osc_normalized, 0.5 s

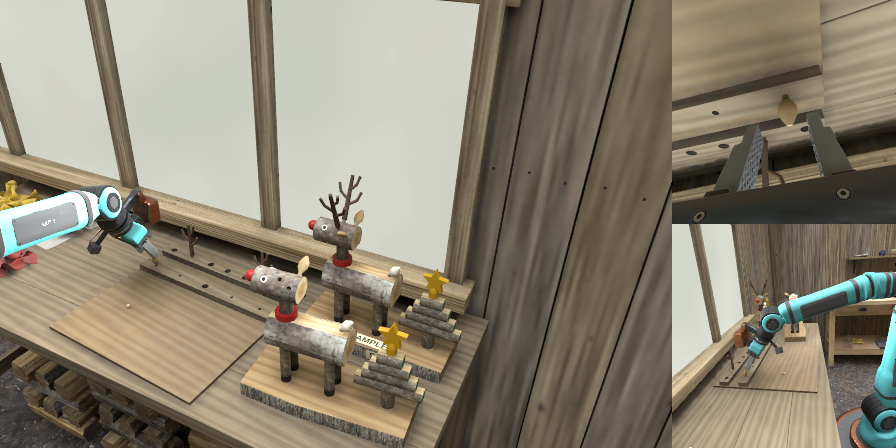R 633 138 91, 49 0 -87, -2 100 0, 42. Base. Camera -168 -979 930, 73 47 -50, 55 -84 1

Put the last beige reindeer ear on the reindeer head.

[0.004, -0.012, 0.002, 0.000, 0.000, 0.000, 0.23, 0.000, 0.000, 0.000]
